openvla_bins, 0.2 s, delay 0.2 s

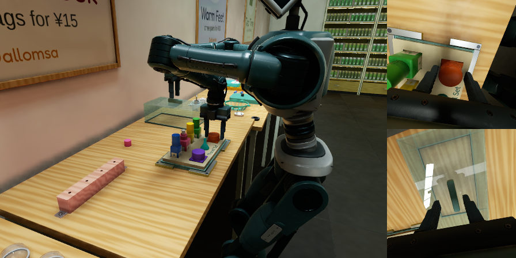R -93 -170 1232, -2 93 37, 42 -32 85, 46. L 84 24 1001, 0 93 36, 91 16 -40, 54. Base. Camera 1283, 1 -93 -36

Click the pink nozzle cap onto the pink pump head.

128 128 128 128 128 128 108 128 110 121 128 111 121 126 128 128 128
